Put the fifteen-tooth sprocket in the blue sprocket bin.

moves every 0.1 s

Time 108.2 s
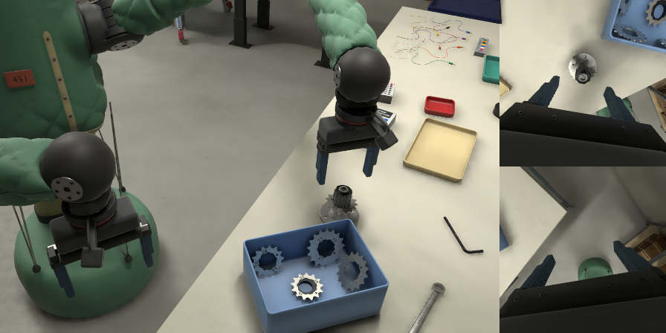C540 R446649363500600500412500453110e322611384 L544647421500600500403500476084e522571546

R499512501e508518501 L499499501e498515490
R499509501e507515501 Le498512489
R498507501e507514501 Le498511489
R499505500
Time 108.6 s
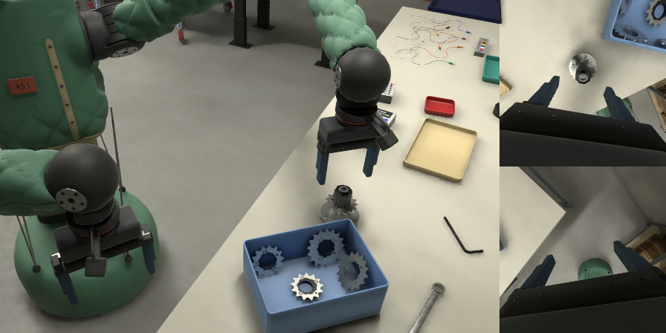C540 R446653364500600500412500453110e322616384 L544647421500600500403500476084e521575546

hold
R499500501
hold
hold
hold
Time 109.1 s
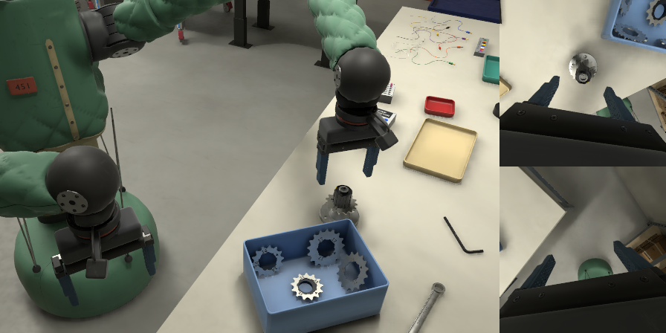C540 R446653364500600500412500453110e322617384 L544647421500600500403500476084e521575546

L499505499495501499500
L500513497490501497500
L501520497486500496500
L500524497485500496500
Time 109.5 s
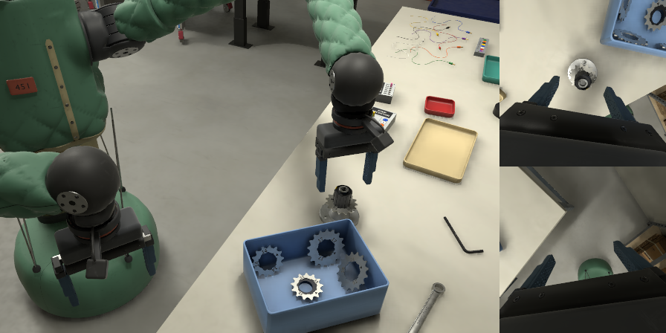C540 R446653364500600500412500453110e322617384 L545653420503599488403501477084e523578551

L500524498485500497500
L499521498486500497500
L499516499489500497500
L498510500493500498500
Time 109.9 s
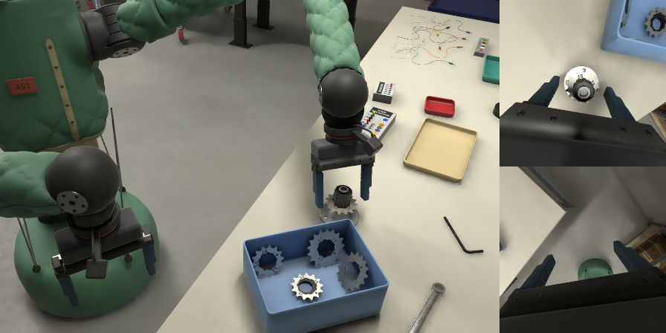C540 R446653364500600500412500453110e322617384 L545662419508595470403500477084e527583560

L498505500496500499500
R498499500 L499502501
L499500501
hold
